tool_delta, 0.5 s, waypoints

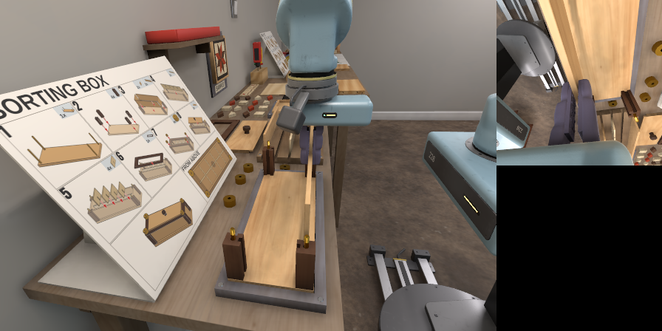R 80 182 377, 0 100 0, -97 0 22, 5. Base. Camera 297, -3 46 89, 100 7 0

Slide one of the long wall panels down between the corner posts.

R500500509500500500495
